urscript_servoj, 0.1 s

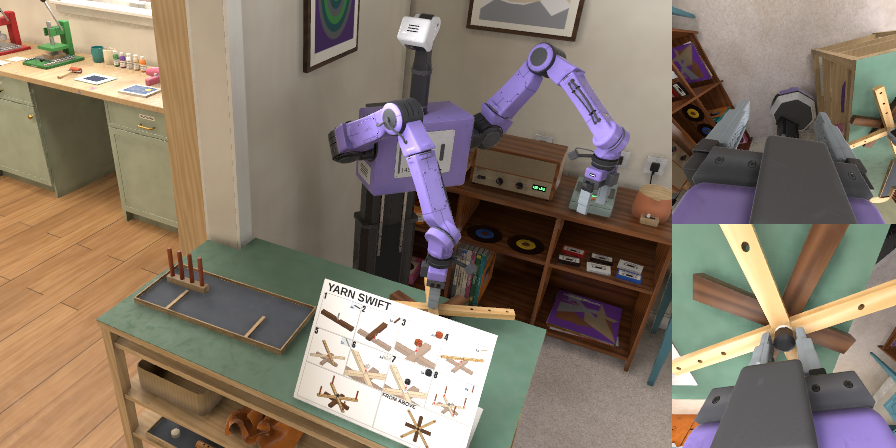R joints 131 -13 10 97 12 -38 148, 498 -119 87, 0 0 -100, -83 55 0, 34. L joints 167 24 -8 104 -4 -72 38, 465 390 302, 0 0 -100, 34 -94 0, 94. Torso joints 804. Base. Camera 1639 -831 1075, -82 29 -50, 32 95 3
servoj([2.2879, -0.2332, 0.1766, 1.6975, 0.2049, -0.6555, 2.5874]) # right
rq_move(162) # right
servoj([2.9110, 0.4160, -0.1429, 1.8091, -0.0711, -1.2485, 0.6591]) # left
rq_move(0) # left
set_torso([0.804])
set_base([0.000, 0.000, 0.0000])

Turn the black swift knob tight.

servoj([2.2885, -0.2333, 0.1769, 1.6972, 0.2050, -0.6565, 2.5881]) # right
rq_move(144) # right
set_base([0.000, 0.000, -0.0001])
